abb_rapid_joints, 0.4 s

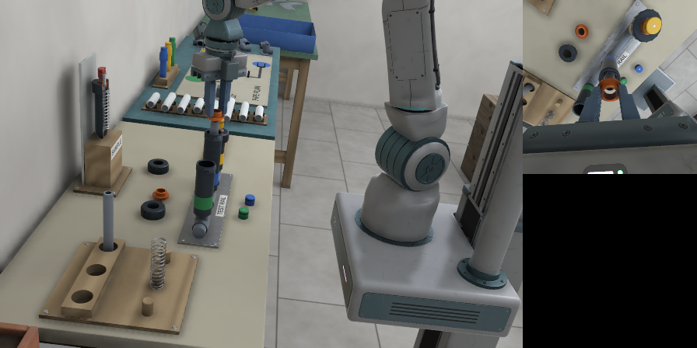R joints -23 12 -45 111 10 61 22, 461 -118 1061, 0 0 -100, -75 -67 0, 25. Torso joints 505. Camera 389 1003 1469, -3 -90 -44, -99 -2 12
MoveAbsJ [-23.4,12.1,-45.3,110.7,9.9,61.4,22.1], vmax, fine, tool0;
g_MoveTo 24.6;
Set_torso [504.6];

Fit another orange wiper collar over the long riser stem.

MoveAbsJ [-22.0,14.4,-44.4,113.4,12.1,57.1,20.0], vmax, fine, tool0;
g_MoveTo 17.8;
